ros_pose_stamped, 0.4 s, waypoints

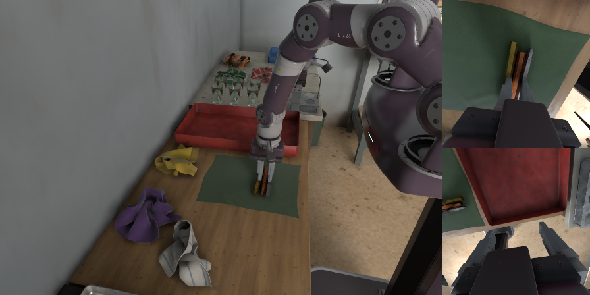R 330 -311 951, 0 0 -100, 0 -100 0, 94. L 392 -45 807, 0 -1 -100, -100 -3 0, 20. Base. Camera 319 734 1419, 22 -81 -55, -97 -26 -2
right_pose: {position: {x: 0.3301, y: -0.3109, z: 0.9512}, orientation: {x: -1.000, y: -0.001, z: 0.001, w: 0.001}}
right_gripper: {position: 0.0940}
left_pose: {position: {x: 0.3918, y: -0.0449, z: 0.8066}, orientation: {x: 0.717, y: -0.697, z: 0.003, w: 0.001}}
left_gripper: {position: 0.0202}
base: {forward: 0.0000, left: 0.0000, turn_left: 0.000}

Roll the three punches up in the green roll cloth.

right_pose: {position: {x: 0.3295, y: -0.2959, z: 0.9407}, orientation: {x: -0.997, y: -0.082, z: -0.002, w: 0.001}}
right_gripper: {position: 0.0831}
left_pose: {position: {x: 0.3915, y: -0.0448, z: 0.8244}, orientation: {x: 0.717, y: -0.697, z: 0.006, w: -0.002}}
left_gripper: {position: 0.0232}
base: {forward: 0.0001, left: 0.0000, turn_left: 0.000}
